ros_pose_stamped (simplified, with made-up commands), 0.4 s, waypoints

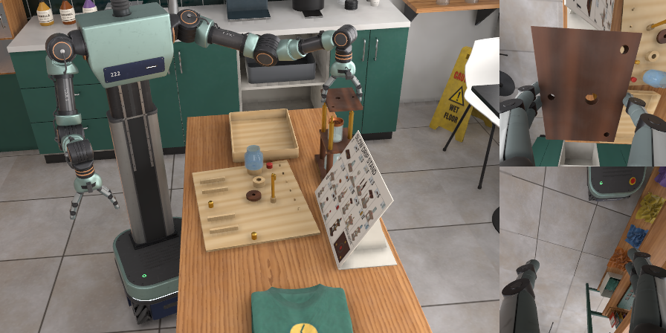R 458 -273 116, 0 0 -100, 0 100 0, 126, tips 0 -75 146, 12 74 147, -12 74 147. L 494 678 333, 1 0 -100, -33 -94 0, 116, tips 0 67 146, 12 -66 148, -12 -66 147. Base. Camera 2020 -338 1230, -77 32 -55, 41 91 -4
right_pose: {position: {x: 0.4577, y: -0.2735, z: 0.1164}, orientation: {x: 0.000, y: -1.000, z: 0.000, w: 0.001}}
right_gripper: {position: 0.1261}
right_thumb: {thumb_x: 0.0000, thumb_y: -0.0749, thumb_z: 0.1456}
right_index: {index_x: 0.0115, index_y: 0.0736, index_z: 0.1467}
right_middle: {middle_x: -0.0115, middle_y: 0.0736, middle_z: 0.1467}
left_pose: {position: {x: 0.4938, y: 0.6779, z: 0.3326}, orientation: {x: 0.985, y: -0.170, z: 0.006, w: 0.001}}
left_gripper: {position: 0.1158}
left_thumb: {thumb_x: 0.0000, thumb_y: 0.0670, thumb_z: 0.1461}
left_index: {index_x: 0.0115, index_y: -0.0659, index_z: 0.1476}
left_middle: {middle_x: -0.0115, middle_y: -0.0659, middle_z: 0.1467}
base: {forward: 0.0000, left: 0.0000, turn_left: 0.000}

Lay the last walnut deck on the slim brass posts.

right_pose: {position: {x: 0.4573, y: -0.2740, z: 0.1164}, orientation: {x: 0.000, y: -1.000, z: 0.000, w: 0.001}}
left_pose: {position: {x: 0.4937, y: 0.6792, z: 0.3147}, orientation: {x: 0.985, y: -0.171, z: 0.001, w: -0.001}}
left_gripper: {position: 0.1009}
left_thumb: {thumb_x: 0.0000, thumb_y: 0.0366, thumb_z: 0.1485}
left_index: {index_x: 0.0115, index_y: -0.0430, index_z: 0.1507}
left_middle: {middle_x: -0.0115, middle_y: -0.0409, middle_z: 0.1497}
